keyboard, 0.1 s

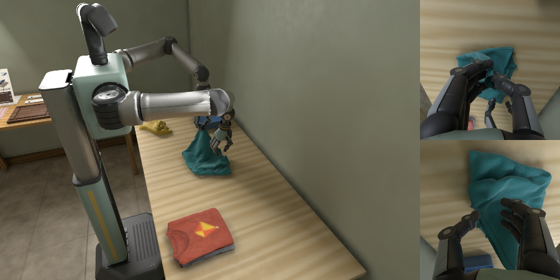R 60 794 1050, -11 99 5, -93 -9 -35, 37, tips 0 -28 145, 23 27 147, 0 27 146, -23 27 147. L -46 733 1193, -5 100 -2, 94 6 34, 0, tips 0 6 143, 23 -3 144, 0 -12 147, -23 -3 144. Base. Camera 897, 0 57 82, 100 0 0

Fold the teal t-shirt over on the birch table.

R> a1 r4 s3 z3 L> a3 r2 s1
